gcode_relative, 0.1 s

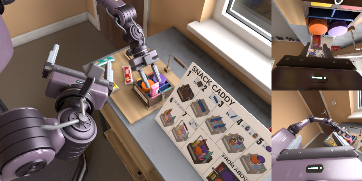R 478 -50 506, -31 94 -17, 88 21 -43, 110. L 603 235 136, 53 -47 -71, 68 74 1, 45. Base. Camera 689 -401 894, -15 60 -79, 97 24 0

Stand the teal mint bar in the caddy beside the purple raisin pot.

T2 G91 G1 X-13.3 Y6.7 Z6.7 A4.3 B-3.2 C-2.0 S44.8
